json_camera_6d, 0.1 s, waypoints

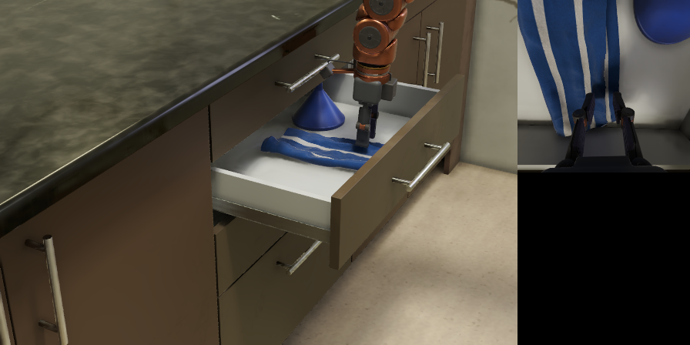R 213 -75 1711, -2 85 52, 40 -47 79, 30. Camera 779, -2 -88 -47
{"arm": {"position": [0.213, -0.075, 1.711], "rotation": [-0.916, -0.228, 0.331, 0.401, -0.472, 0.785], "gripper": 0.030}}

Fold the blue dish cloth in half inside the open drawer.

{"arm": {"position": [0.216, -0.067, 1.714], "rotation": [-0.916, -0.232, 0.328, 0.401, -0.473, 0.784], "gripper": 0.030}}
